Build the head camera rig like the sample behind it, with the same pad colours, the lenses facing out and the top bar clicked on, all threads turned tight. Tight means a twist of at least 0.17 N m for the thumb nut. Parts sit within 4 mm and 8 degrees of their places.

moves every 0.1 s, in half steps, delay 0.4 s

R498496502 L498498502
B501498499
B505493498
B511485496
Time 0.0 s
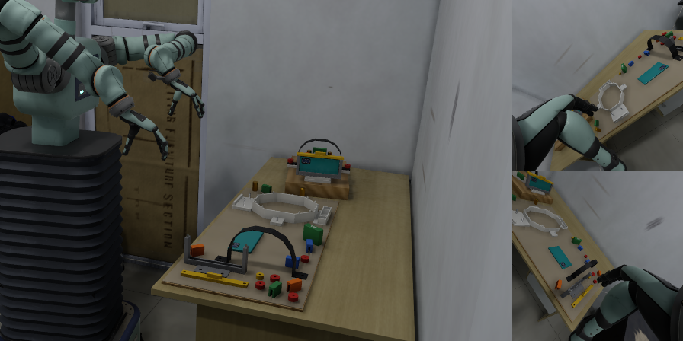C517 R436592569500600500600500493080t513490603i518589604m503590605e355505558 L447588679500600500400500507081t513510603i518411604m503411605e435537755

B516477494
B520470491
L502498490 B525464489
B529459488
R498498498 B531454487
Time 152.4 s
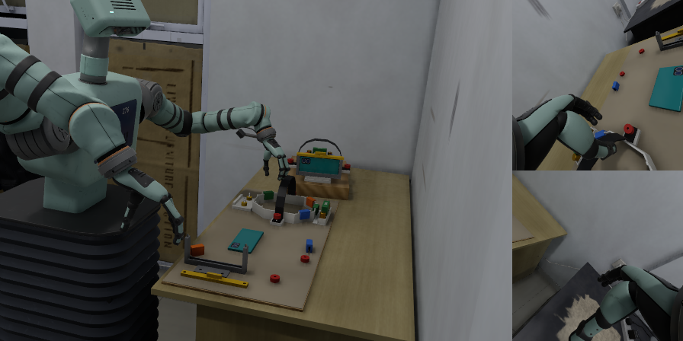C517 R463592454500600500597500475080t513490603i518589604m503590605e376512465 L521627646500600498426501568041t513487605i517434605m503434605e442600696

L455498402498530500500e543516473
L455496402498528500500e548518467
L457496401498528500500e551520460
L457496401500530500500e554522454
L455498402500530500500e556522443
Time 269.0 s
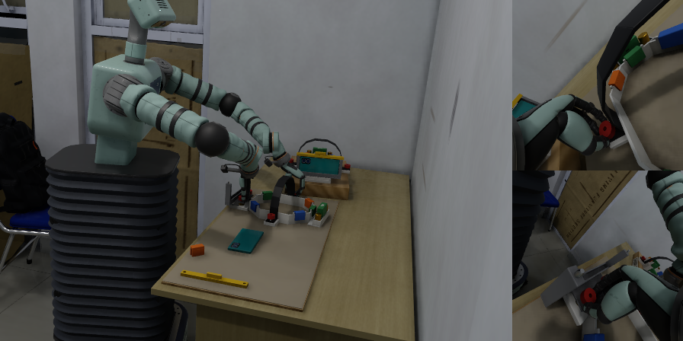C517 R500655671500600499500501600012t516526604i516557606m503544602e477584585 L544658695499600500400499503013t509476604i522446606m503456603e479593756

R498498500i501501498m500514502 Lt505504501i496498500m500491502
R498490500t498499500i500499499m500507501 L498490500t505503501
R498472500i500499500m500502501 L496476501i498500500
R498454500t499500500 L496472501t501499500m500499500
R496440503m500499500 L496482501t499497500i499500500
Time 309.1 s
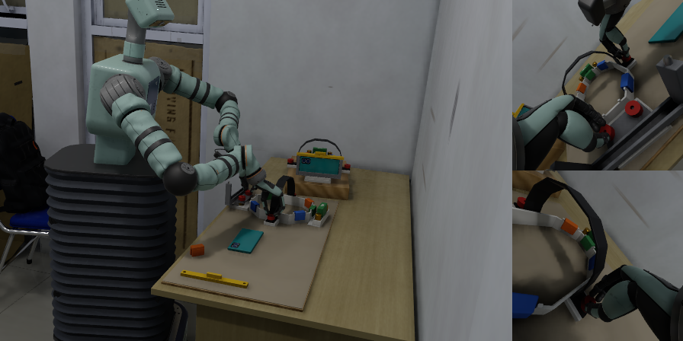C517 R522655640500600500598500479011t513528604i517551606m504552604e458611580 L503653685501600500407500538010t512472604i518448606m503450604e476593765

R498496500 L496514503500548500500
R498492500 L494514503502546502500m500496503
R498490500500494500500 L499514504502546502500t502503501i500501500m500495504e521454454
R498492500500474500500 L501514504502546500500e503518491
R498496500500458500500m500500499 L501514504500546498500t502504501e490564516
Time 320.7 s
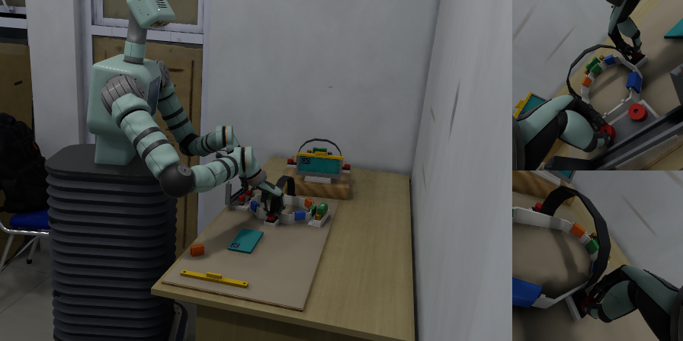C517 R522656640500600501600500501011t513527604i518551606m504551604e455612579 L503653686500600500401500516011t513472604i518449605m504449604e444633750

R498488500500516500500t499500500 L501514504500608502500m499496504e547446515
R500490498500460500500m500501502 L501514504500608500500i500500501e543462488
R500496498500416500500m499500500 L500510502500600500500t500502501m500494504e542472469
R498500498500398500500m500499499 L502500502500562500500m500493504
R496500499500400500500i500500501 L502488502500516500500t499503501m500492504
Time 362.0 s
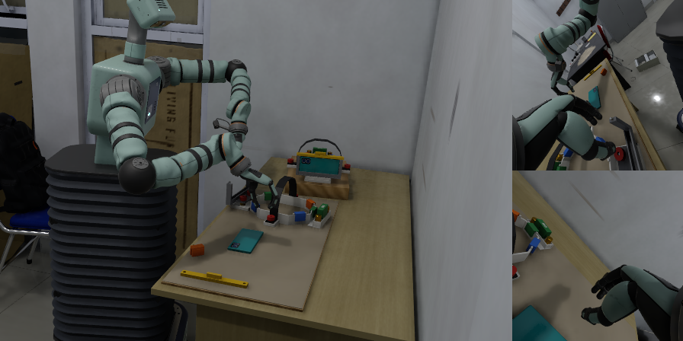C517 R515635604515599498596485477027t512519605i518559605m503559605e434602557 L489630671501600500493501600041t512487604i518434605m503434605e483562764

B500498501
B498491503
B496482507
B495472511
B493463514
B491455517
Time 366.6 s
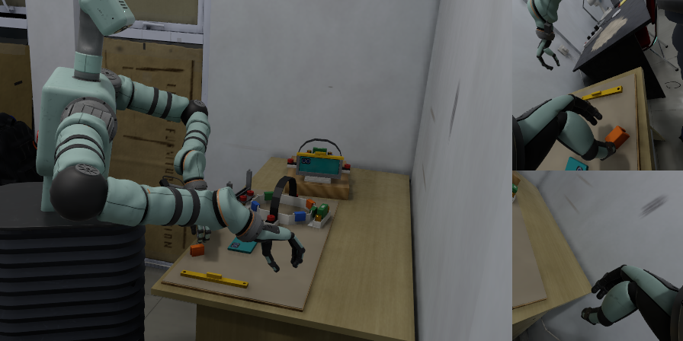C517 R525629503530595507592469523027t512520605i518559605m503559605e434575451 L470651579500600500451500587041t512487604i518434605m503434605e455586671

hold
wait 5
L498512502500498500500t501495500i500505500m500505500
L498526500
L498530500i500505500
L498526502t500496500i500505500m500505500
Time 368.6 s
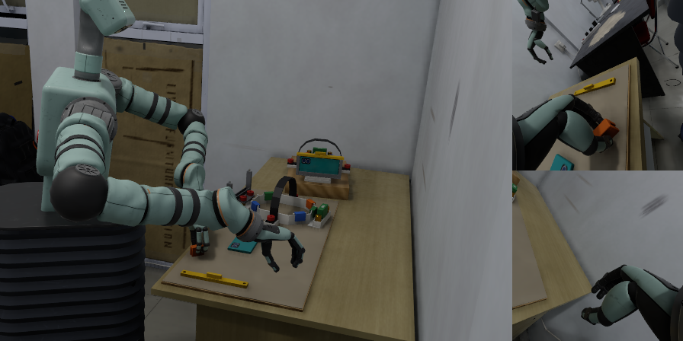C517 R525629504530595507592469523027t512520605i518559605m503559605e434575451 L470660579500600500450500587017t513477604i517448605m503448605e452593670

Lt501485496i500507497m500502498
hold
L498494502t501486496i499509497m500505498
L499482506500498500500
L502468514500496500500
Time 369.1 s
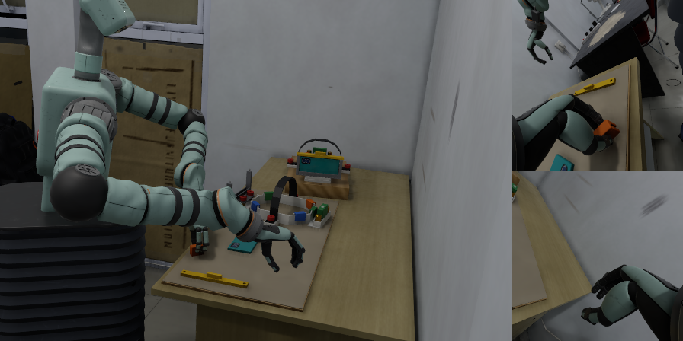C517 R525629504530595507592469523027t512520605i518559605m503559605e434575451 L470660579500600500450500587014t513476604i518451605m504450605e452593670

L511458533500492500500
L520454552500486500500
L526454569500484500500
L530456580500484500500
L534468590500482500500
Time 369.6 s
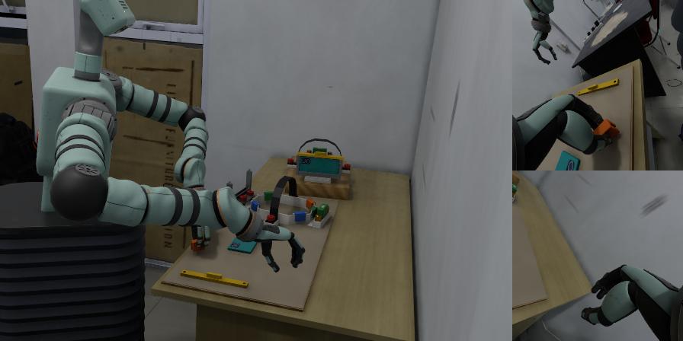C517 R525629504530595507592469523027t512520605i518559605m503559605e434575451 L471656581500600500448500586012t513475604i517451605m503450605e453591671

L537484596500482500500
L537492596500484500500
L537496598502484500500e466464542
L539498597502484500500
L539496595500484500500
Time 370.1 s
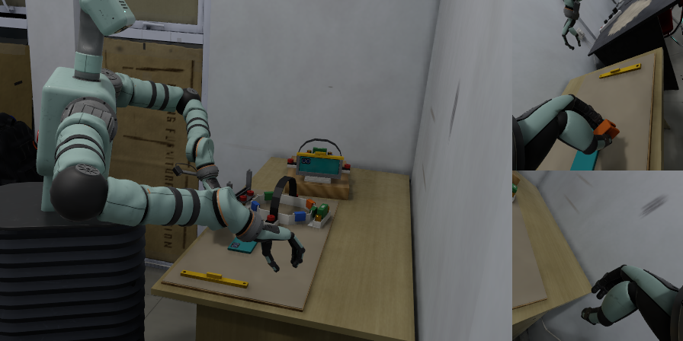C517 R525629504530595507592469523027t512520605i518559605m503559605e434575451 L480646602500600500435500576012t513475604i517451605m503450605e447579687

L537498598500482500500
L537498598500482500500
L537498598502484500500
L537496598502484500500
L537498596500484500500
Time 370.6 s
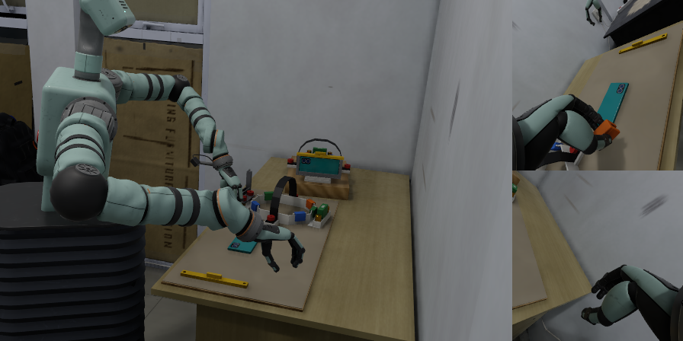C517 R525629504530595507592469523027t512520605i518559605m503559605e434575451 L491645629500600499424500565012t513475604i517451605m503450605e436570699

L536498594500484498500
L533496588502482498500
L530496578502482500500
L526498567500484500500
L520500554500484500500
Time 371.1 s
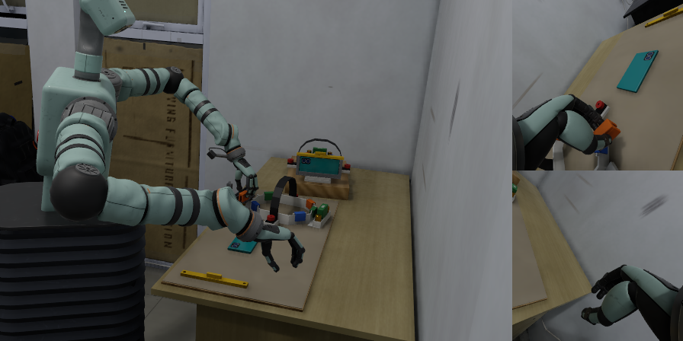C517 R525629504530595507592469523027t512520605i518559605m503559605e434575451 L502646656499600499415500553012t513475604i517451605m503450605e430565703

L512510537e504508497
L505516519502496500500e509510495
L501512506
hold
Lt502486496m500503499
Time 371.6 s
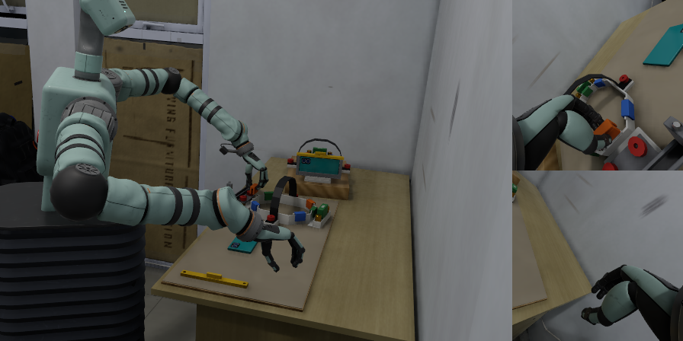C517 R525629504530595507592469523027t512520605i518559605m503559605e434575451 L509646674499600499408500539012t513475604i517451605m503450605e428565705

hold
hold
hold
hold
hold
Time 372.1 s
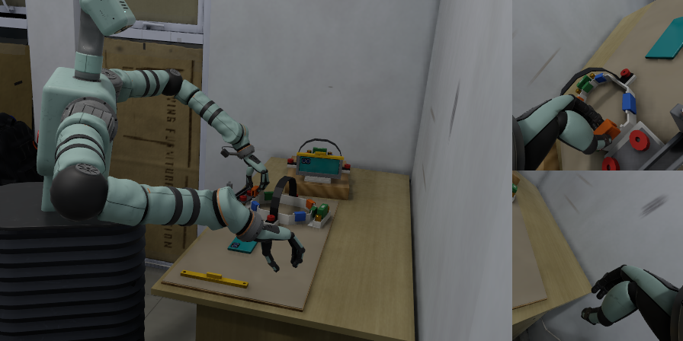C517 R525629504530595507592469523027t512520605i518559605m503559605e434575451 L510649676499600500408499538012t513475604i517451605m503450605e429567704

L498496498
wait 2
L498498500497500496500
L498498502493500495500
L498496502493500497500
L498498502493502497500
L498502500
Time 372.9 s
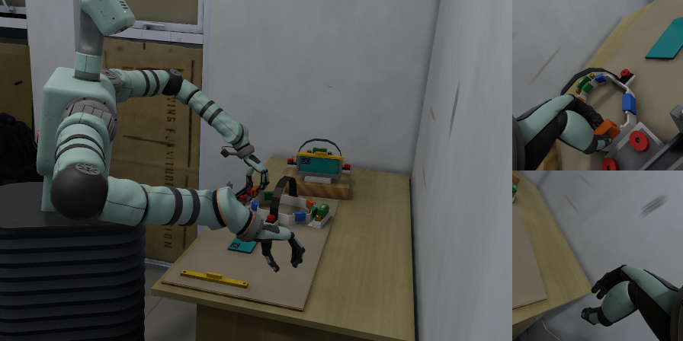C517 R525629504530595507592469523027t512520605i518559605m503559605e434575451 L510648675499600500408499538012t513475604i517451605m503450605e429566704

L498508500
L498516498
L498522498
L496524501
L496522501
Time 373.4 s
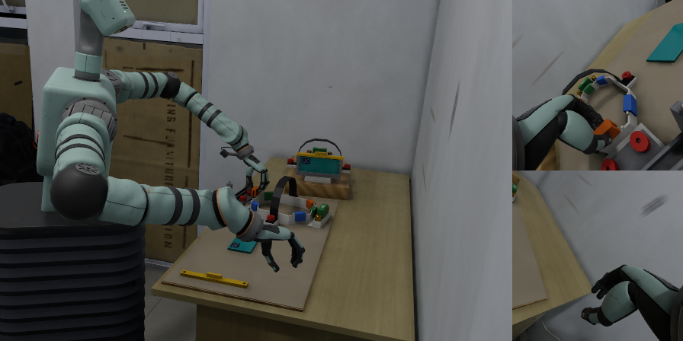C517 R525629504530595507592469523027t512520605i518559605m503559605e434575451 L510649676502600495408504539012t513475604i517451605m503450605e427569705

L498516500
L500508500
L498502500
hold
hold
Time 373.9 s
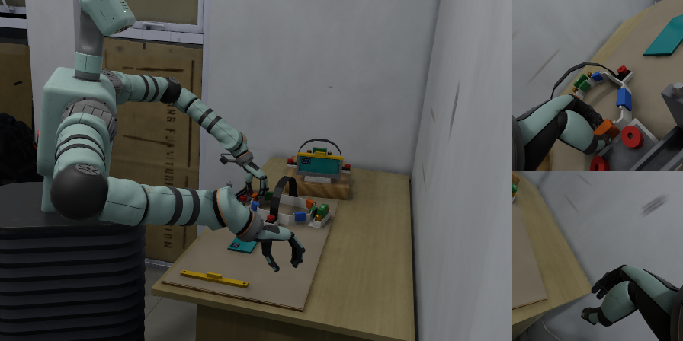C517 R525629504530595507592469523027t512520605i518559605m503559605e434575451 L510655675502600495408504539012t513475604i517451605m503450605e428574704

R496486511500494500500t500498500i500502500m500502500 Lt502490497i500507497m500503499
R493476523500486500500t500493500i500507500m500508500 L498498500t501497499i500502499m500501499
R489482536498476502500t500487500i500513500m500513500 Lt500501500i500499500m500499500
R487492546496468503500t500483500i500516500m501517500 Lt500501500i500499500m500498500
R487494548496464503500t500482500i500518500m501518500 Lt500502500i500498500m500498500
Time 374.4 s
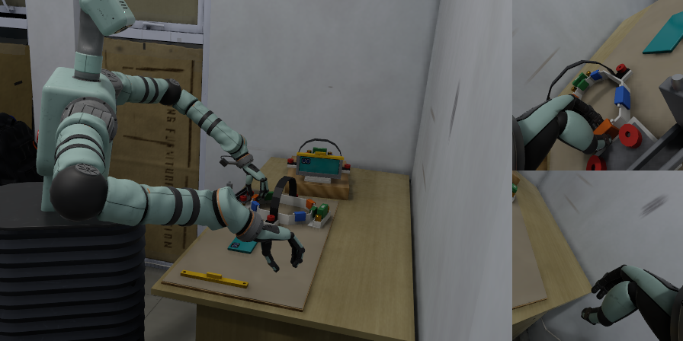C517 R525629504530595507592469523027t512519605i518559605m503559605e434575451 L510656675503600495408504539012t513475604i517451605m503450605e428575704

R485496549496462503500t500482499i500514500m500517500 L498494498t500502500i500498500m500497500
R485496549496462503500i500511499 L498484498t500505500i500493500m500493500
R485496547497464505500 L498474500500498500500i500493500
R485496547497464505500m500502500 L498470500497490505500t500502500
R485496549498464502500 L498472498492482511500t500499500
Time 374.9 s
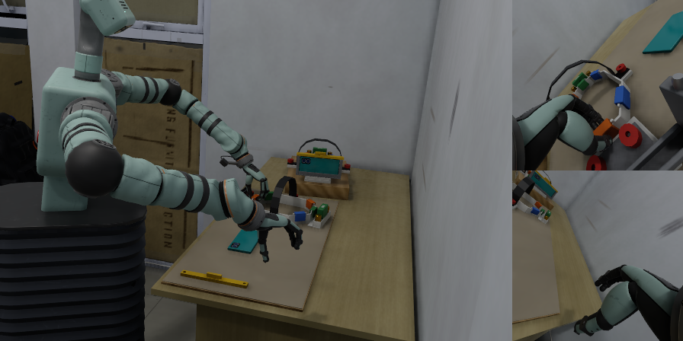C517 R522627515525596512583472548068t512499605i518580606m504580605e440564452 L510657675502600495408504539017t513477604i517448605m503448605e428575704

R485496549498464502500 L500474498490474516500
R485496551496462503500 L500474498489470518500e519466489
R485496551496462503500 L500474498489470518500
R485496551497462505500 L500474498489472518500
R485498551497462505500 L498476498489472520500
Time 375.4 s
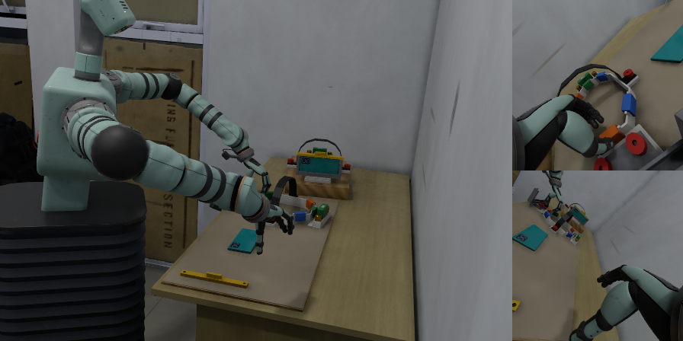C517 R519627528518597517563476574080t512491604i518587605m503588605e449558456 L510651675497600491405500530027t513481604i517441605m503441605e428570704

R487496550498462502500 L500474498489470520500
R487496548496464503500 L500474498489470518500
R487496548496464503500 L500474498489470518500
R485498551496464503500 L498476498489470518500
R485498551496464503500 L498476498489472518500
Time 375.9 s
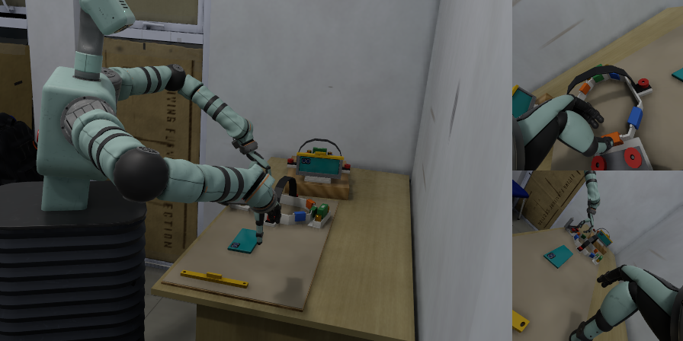C517 R515626542508598518533480592080t512491603i518587605m503588605e457568460 L510644674484596478401484503026t513480604i517441605m503441605e432562702

R487500548496464501500 L498474498489472518500
R487502548498464498500 L498474498489470518500
R487506548497464496500 L498476498489470518500
R485512547495464497500 L498476498489472518500
R487516546495464497500 L498476498489472520500
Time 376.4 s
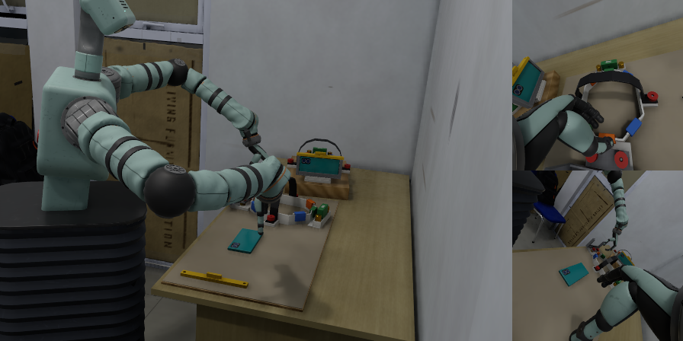C517 R512627556500599516499484599080t512491603i518587605m503588605e467578469 L510638673477589461408466478026t513480604i517441605m503441605e434557700

R488520544497464496500 L498474498489470520500
R488524542497464496500 L498474498489470518500
R488526540496464499500 L496476499489470518500e512486488
R488528538495464497500 L498476498489470518500
R488528538497464496500 L497476496489472518500
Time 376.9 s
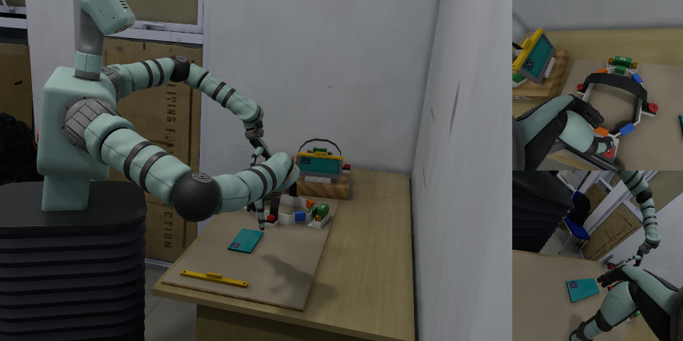C517 R509631569498599512465487593080t512491603i518587605m503588605e478586482 L510632672475580445425448459026t513480604i517441605m503441605e436554698

R490528538495464497500 L495476497489472518500e504504497
R490528538495464497500 L496474499489470518500e502512502
R488528538497464496500 L495476497489470518500e501518504
R487528536497464496500 L495478493489472518500e499520504
R487528536495464497500 L494484487489472520500e502522502
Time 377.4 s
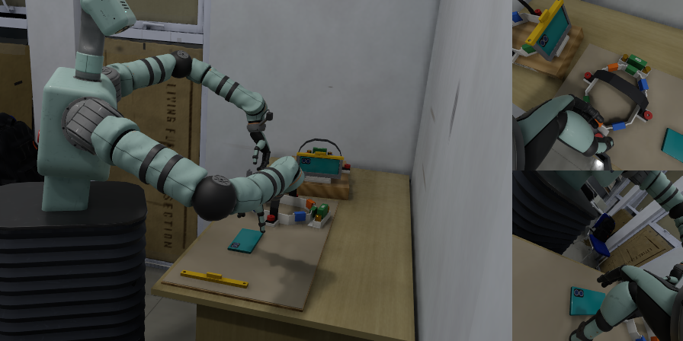C517 R506638579496600509437491577080t512491603i518587605m503588605e485592498 L510626672479570431447433448026t513480604i517441605m503441605e438550696

R489530536495464497500 L495488481489470520500e506520499
R489528536497464496500 L497494478489470518500e508516497
R489526534497466496500 L496496476488472516500e506522499
R490526526497474496500 L494500477492478513500e504522499
R494522515497484496500 L495502481495486509500e506516497
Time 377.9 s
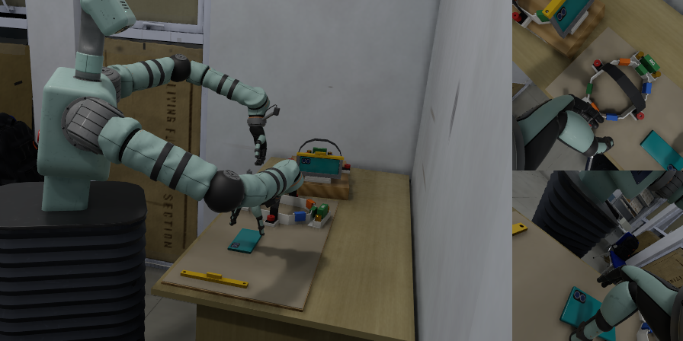C517 R503648590496600503412495548080t512491603i518587605m503588605e489595517 L510620669490557419478419445026t513480604i517441605m503441605e436553698

R497512505 L496500486497494505500
hold
L499496496
hold
hold
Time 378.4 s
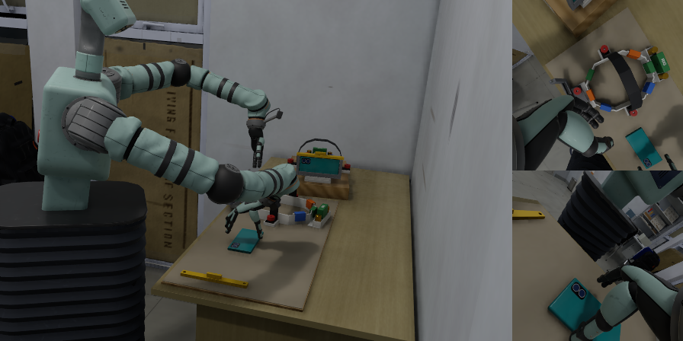C517 R501656598498600500403498526080t512491603i518587605m503588605e488597534 L509621664500550414500414450026t513480604i517441605m503441605e436557698

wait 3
R497498496 L497496496
hold
R499496496
hold
hold
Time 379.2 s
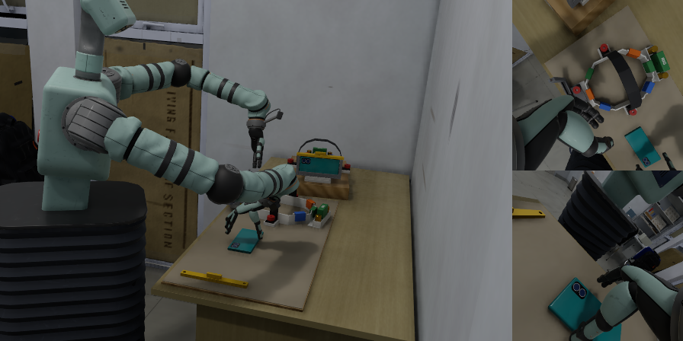C517 R502656598498600500403498526080t512491603i518587605m503588605e488597535 L509621664500550413500413450026t513480604i517441605m503441605e437557698

R497512496500498500500
R495526497
R496530499502498500500
R498524498
R498516498
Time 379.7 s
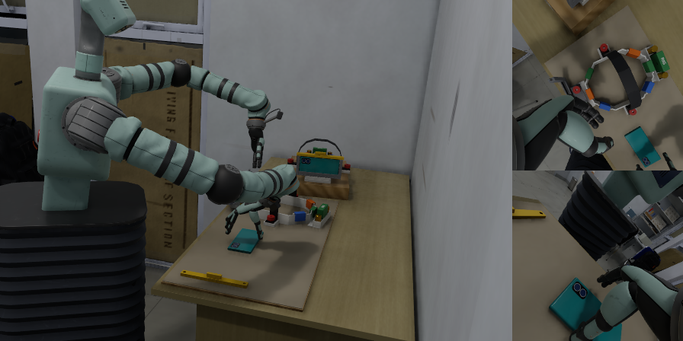C517 R502656597498600500403498526080t512491603i518587605m503588605e488597534 L509621663500550413500413450026t513480604i517441605m503441605e437557698

R498508498
R498502498
hold
hold
Rt500507501i500498500m500497500
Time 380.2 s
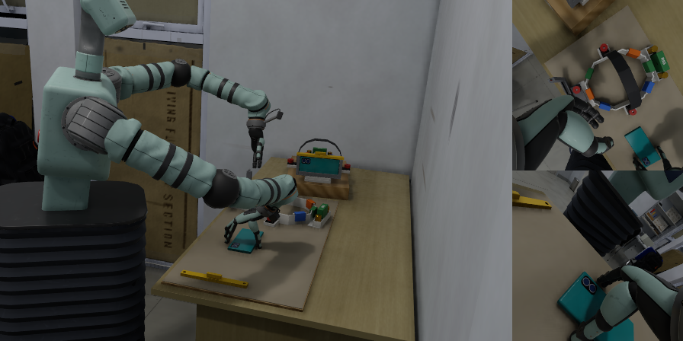C517 R501663597498600501403498525080t512491603i518587605m503588605e486600537 L509621663500550413500413450026t513480604i517441605m503441605e437557698

Rt500509501i500495500m500495500
Ri500496500
Rt500507500i500499499m500494500
Rt500507501i500501499m500494501
Rt500507501i500502499m500494501
Rt500503500i500506498m500494500
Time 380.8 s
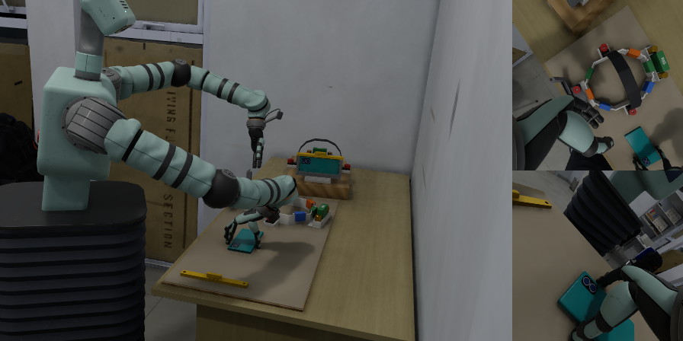C517 R501663597498600501403498525077t512495604i518582606m504587605e485601537 L509621663500550413500413450026t513480604i517441605m503441605e437557698

Rt500502500m500495500
Rm500495500
Rm500494500
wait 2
Rt500509501i500501500m500498500
Rt501520500i500493501m500495500
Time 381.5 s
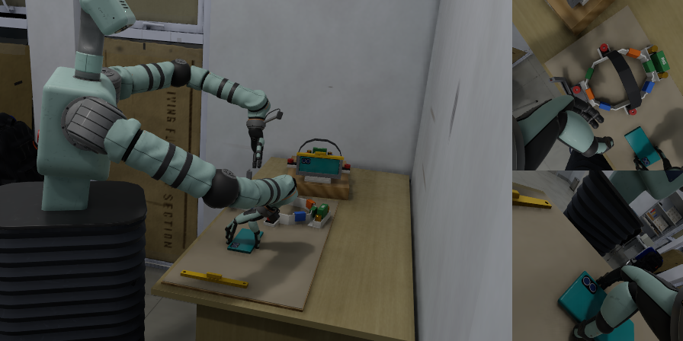C517 R501663597498600501403498524070t512498604i517583606m504580605e485600537 L509621663500550413500413450026t513480604i517441605m503441605e437557698

Rt501531498i500486502m500491500
Rt502531498i500485502m500489500
Rt502531496i500486501m500487499
Rm500486499
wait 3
R496486499500504502500 L499498480
R496470503503508504500 L499500464500498500500t500496500i500503500m500501500
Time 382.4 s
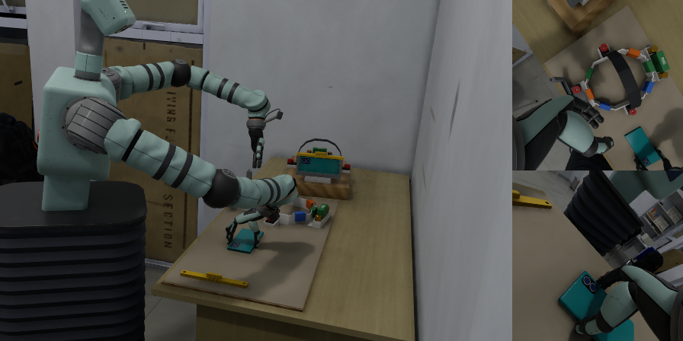C517 R502663597499600501403499524064t513502604i517579607m503579605e486600537 L509621663500550413500413450026t513480604i517441605m503441605e437557698

R498460510507518505500 L497508454t500499500i500501500
R498456516509528507500 L497518452t500496499i500503499
R499456520511532508500 L498524460t500501500i500499500
R497458521513532508500 L500526470i500499500
R497456523514532510500 L498522474
R497456521514532510500t500529497 L497516480
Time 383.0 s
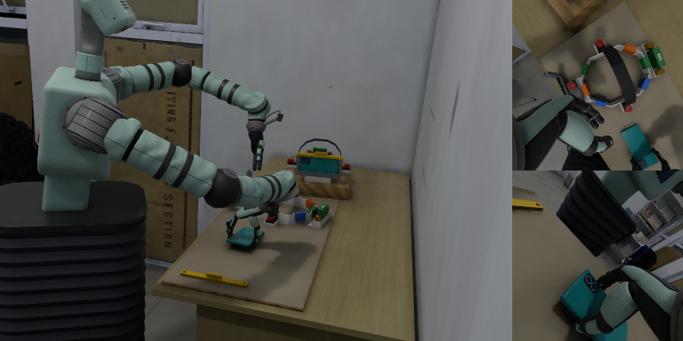C517 R501659599497600503405496531064t513503604i517580607m503579605e487599534 L510622657501550413500413450023t513478604i517443605m503442605e438557697

R495458521511532508500e502500473 L496506488
R497460523511532508500e500498476
R498460525513532508500
R496462527513532508500
R495468531513534508500
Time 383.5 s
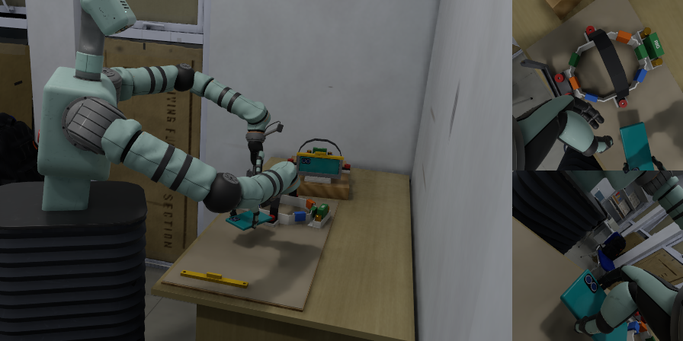C517 R501647606491598516420483557064t513503604i517580607m503579605e487600526 L510629649501550413501413450024t513478604i517442605m503442605e441560695

R495472535511532508500
R496478539511532508500
R496484541513532508500
R494490541513532508500
R494494541511532508500
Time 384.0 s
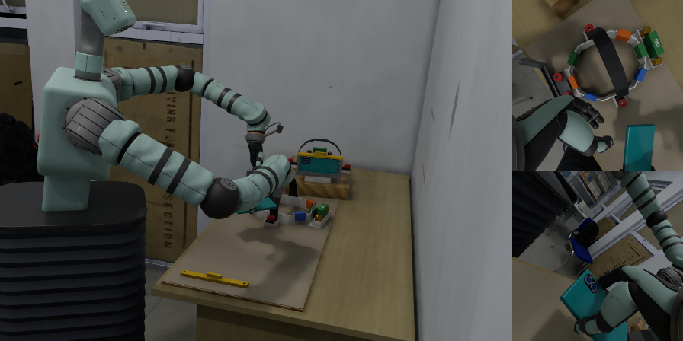C517 R501639613490596528440472575064t513503605i517580607m503579605e486601520 L510629649501550413500413450024t513478604i517442605m503442605e441561695

R494496541511534508500
R494498539513534506500
R493498533513532506500
R494498527511530506500
R494498515507518505500t499530496e497506505
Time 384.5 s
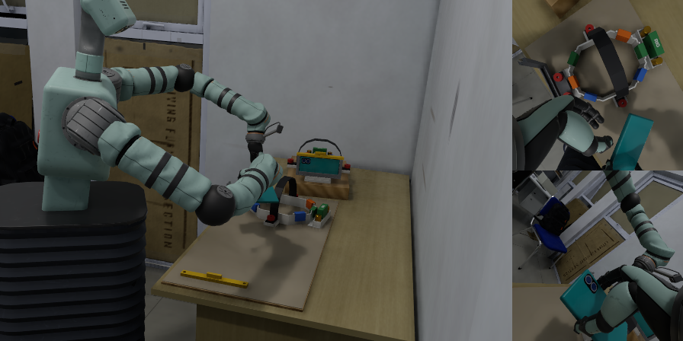C517 R500635626493591541471458586064t513503605i517580607m503579605e484605521 L510629649501550413500413450024t513478604i517442605m503442605e441561695

R496496503504506501500e500500502
R498496498
hold
R498496498500500498500
R498496498
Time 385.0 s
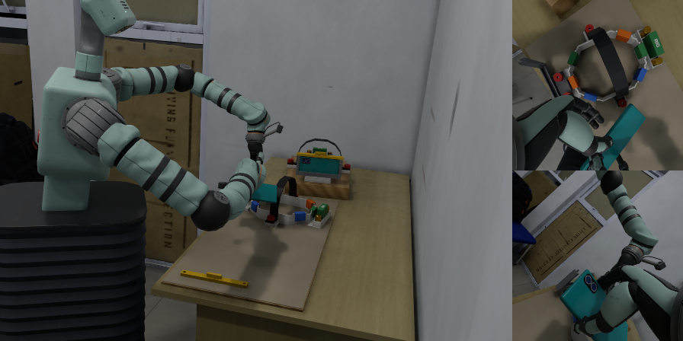C517 R499635635500586551498449586064t513503605i517580607m503579605e482608522 L510629649501550413500413450024t513478604i517442605m503442605e441561695

hold
hold
L499506490504492514500
L499514482506488523500
L498514476505492518500
